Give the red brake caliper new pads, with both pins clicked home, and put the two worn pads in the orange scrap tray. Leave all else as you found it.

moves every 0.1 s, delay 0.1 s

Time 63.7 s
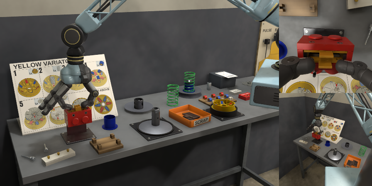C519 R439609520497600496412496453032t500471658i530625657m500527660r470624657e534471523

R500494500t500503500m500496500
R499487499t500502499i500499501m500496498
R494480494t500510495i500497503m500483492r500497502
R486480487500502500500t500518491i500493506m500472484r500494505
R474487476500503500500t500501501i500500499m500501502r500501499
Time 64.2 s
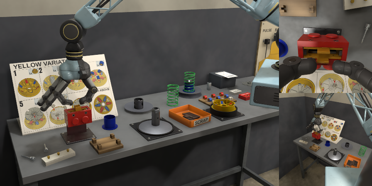C519 R438604519497600496412496453018t500476656i530623658m500517656r470622659e535470523

R466496467501505500500
R461501461501505500500t500492505i500505496m500517510
R460503460501505500500
R464511463501505500500
R471523468501505500500
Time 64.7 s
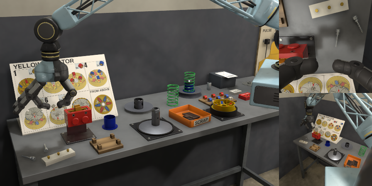C519 R420602502498600498408497461023t500476658i530625656m500522660r470624657e527482512

R483539476
R493549485
R500552492
R502548495
R503536496
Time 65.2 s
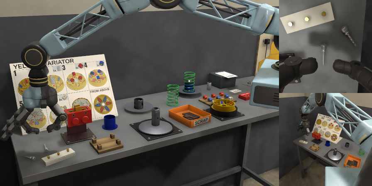C519 R414623492498600499407498464024t500475658i530625657m500522660r470624657e519502505

R502523498
R501509499
R501503500500500501500
hold
hold
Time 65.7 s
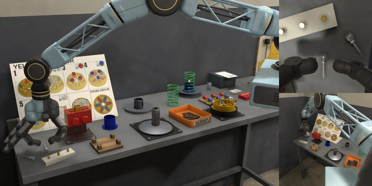C519 R415632491497600499407497464024t500475658i530625657m500522660r470624657e517507504

hold
R500505502500499500500e499503497
R501511503500498500500
R501516503500498500500
R501516502
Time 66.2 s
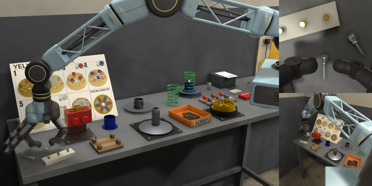C519 R415634492497600499407497463024t500475658i530625657m500522660r470624657e517508503

R500514501500499500500
R500512500
hold
R500502500
Rt500502501m500498500
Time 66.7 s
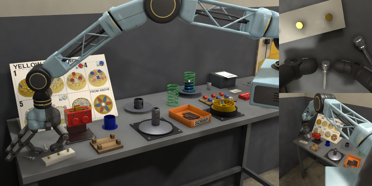C519 R415640492498600499408497462024t500475657i530625657m500522660r470624657e516512503

Rt500506501m500495500
hold
Rm500495500
Rt500503500m500495500
Rt500503500m500495500
Rm500495500
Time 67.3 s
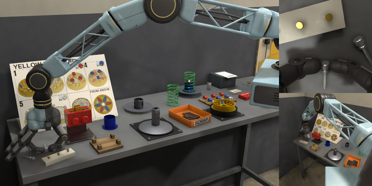C519 R415640492498600499408497462012t500481658i530625657m500516660r470624657e516512503

Rt500500499i500499501m500497498
Rt500504497i500496503m500490494r500496504
Rt500508494i500493506m500484489r500493506
Rt500510494i500493506m500483489r500493506
Rt500511495i500492506m500483491r500492506
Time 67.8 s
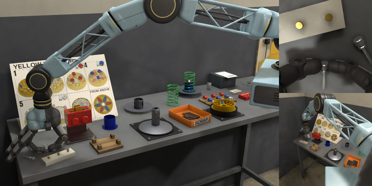C519 R415640492498600499408497461007t500482657i530621660m500513659r470622660e516512503

Rt500511495i500492506m500485493r500492506
Ri500492506r500492506
Ri500492505r500492505
Ri500492505r500492505
R501498500t500517490m500475484r500495503
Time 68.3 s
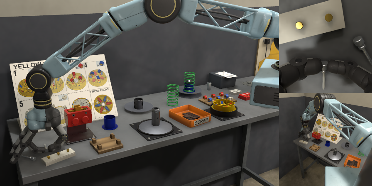C519 R415640492497600499408497462006t500483657i530612668m500512659r470612668e516512503

R501495501t500522485i500494504m500467475r500492505
R501491501t500523484i500493504m500467474
R501487501t500523484m500465473r500493504
R505481499i500497501r500495503
R512475498501499500500i500498501m500464472r500496502
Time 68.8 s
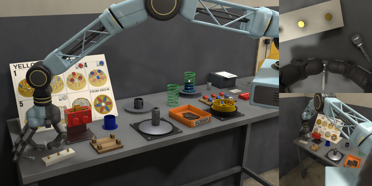C519 R415638492497600499408497461004t500485656i530602673m500512659r470604672e516510504

R523471496502497500500i500497501
R535472494502496499500
R543473495503495499500t500523484i500497501r500498501
R546473497503495499500i500497501r500498501
R543474501503496499500
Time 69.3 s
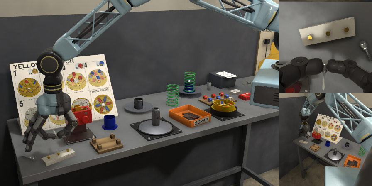C519 R426626490497600501409498458004t500485657i530597675m500512660r470599675e524489502

R538475508
R529480512
R519486512
R510493507
hold
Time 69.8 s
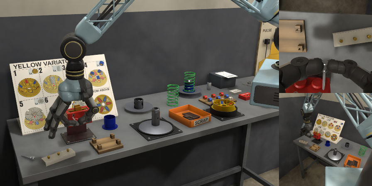C519 R444614493497600504411499454004t500485657i530595676m500512660r470598675e535470502

hold
hold
R498499504499499499500
R497498507
R497499507499499499500
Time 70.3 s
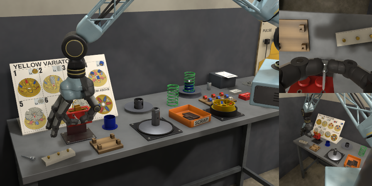C519 R446613494498600504412500453004t500485657i530595676m500512660r470598675e535469503

R498501504
R499502502
R499502503
R499500504
R497500505
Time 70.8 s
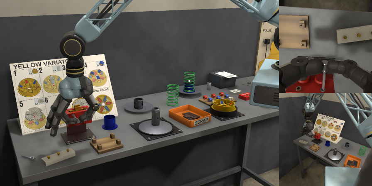C519 R445613497499600503412500452004t500485657i530595676m500512660r470598675e534470505

R496500507
R495500510
R495500512
R495500512
R495500510
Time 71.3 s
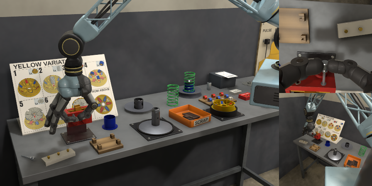C519 R443613501499600503412500452004t500485657i530595676m500512660r470598675e533472508

R495499510
R496499507
R496499508
R496499509
R495499510
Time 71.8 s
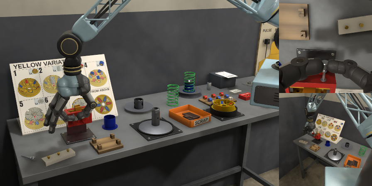C519 R441613502499600503412501452004t500485657i530595676m500512660r470598675e532473509

R494499514
R493499517
R493500516
R493499514
R495500511
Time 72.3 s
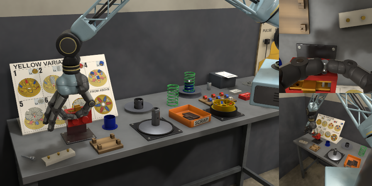C519 R439613507499600503412500452004t500485657i530595676m500512660r470598675e532474511

hold
hold
R498499506
R499500504
R500500502
R501500500
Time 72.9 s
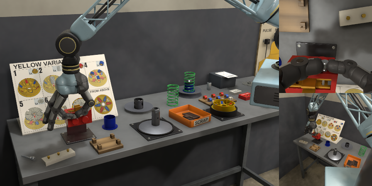C519 R439613507499600503412500452004t500485657i530595676m500512660r470598675e531474511

hold
hold
Rt500512493m500479487
R500500500t500499500m500499500
hold
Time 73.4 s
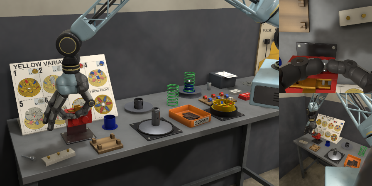C519 R439613507499600503412500452004t500485657i530595676m500512660r470598675e532474511

Rm500501500
R501501501t500500499
Rt500499500m500501500
Rt500495500i500502499m500504500r500502499
Rt500491500i500515492m500509499r500514492
R500500500t500490500i500517491m500511499r500516490
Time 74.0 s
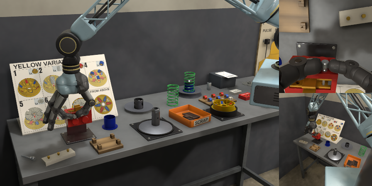C519 R439613507499600503412500452009t500482657i530595676m500515660r470598675e532474511

Rt500495501i500517490m500507500r500516490
Rt500499501i500515489m500502501r500513490
Ri500513490r500511491
R502500497i500510492m500498500r500506495
R505500492i500506495r500509492
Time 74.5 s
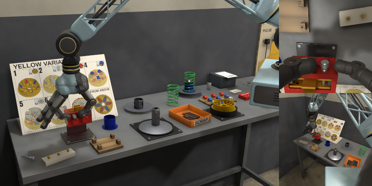C519 R439613507499600503412500452027t500474658i530616664m500524660r470618663e532474511

R506500482r500508493
R505502472500498500500r500504496
R496507465499493500500
R481513464499487499500i500501500
R467518467498483499500
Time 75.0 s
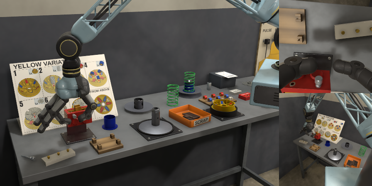C519 R441614497499600502414500449024t500475658i530624657m500523660r470624657e532474506

R461521470498481499500
R460521475498480500500
R460521480498480501500
R461521484498481502500
R462521487498482502500
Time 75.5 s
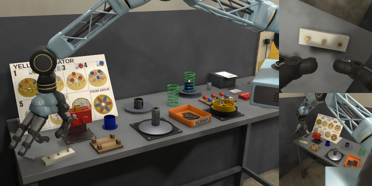C519 R422624482501600499435500424024t500475658i530625657m500523660r470625657e520497504

R468517489499485502500
R478512493499490502500
R488506496499495502500
R495501500500498501500
hold
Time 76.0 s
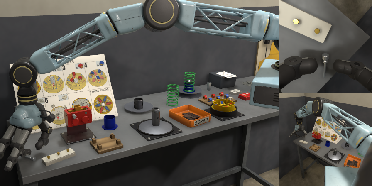C519 R409632477500600497453497412024t500475658i530625657m500523660r470625657e514520502

hold
hold
hold
R500500500
R500503500
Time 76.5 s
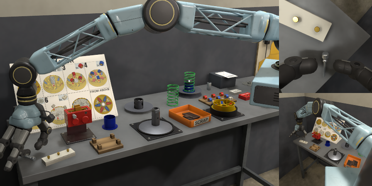C519 R408632477499600498454497411024t500475658i530625657m500523660r470625657e514520501

R501508500
R501513500499500501500
R501516500
R501516501
R500514500
